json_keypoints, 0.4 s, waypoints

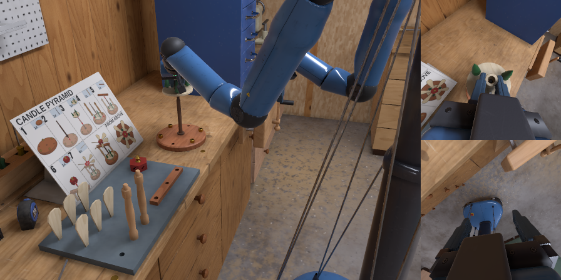R 426 -177 131, 0 0 -100, 0 -100 0, 94. L 659 75 234, 52 -48 -71, -68 -74 0, 24. Base. Camera -293 913 692, 60 -63 -48, -73 -68 -3
{"right": {"points": [425.8, -177.0, 251.5, 425.7, -120.0, 131.5, 425.7, -234.0, 131.5]}, "left": {"points": [597.0, 132.9, 318.9, 644.5, 59.1, 234.1, 674.4, 91.7, 234.0]}, "base": [0.0, 0.0, 0.000]}

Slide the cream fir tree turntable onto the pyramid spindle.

{"right": {"points": [425.7, -177.0, 251.5, 425.7, -120.0, 131.5, 425.7, -234.0, 131.5]}, "left": {"points": [596.4, 133.1, 239.5, 652.3, 68.3, 154.8, 665.8, 83.0, 154.7]}, "base": [0.0, 0.1, 0.000]}
